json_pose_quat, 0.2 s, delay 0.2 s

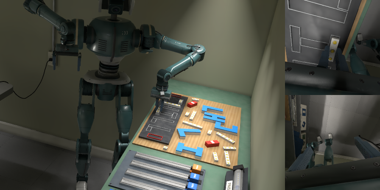R 406 -264 288, 0 0 -100, 0 -100 0, 110. L 365 268 47, -1 1 -100, -43 -90 -1, 17. Base. Camera 2158 -255 977, -89 20 -42, 17 98 12
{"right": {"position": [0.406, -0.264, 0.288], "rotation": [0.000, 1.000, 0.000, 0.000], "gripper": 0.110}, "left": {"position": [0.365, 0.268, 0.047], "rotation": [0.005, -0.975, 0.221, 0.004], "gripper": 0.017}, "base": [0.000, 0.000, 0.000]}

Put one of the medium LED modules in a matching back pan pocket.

{"left": {"position": [0.365, 0.268, 0.043], "rotation": [0.006, -0.975, 0.221, 0.001], "gripper": 0.011}}
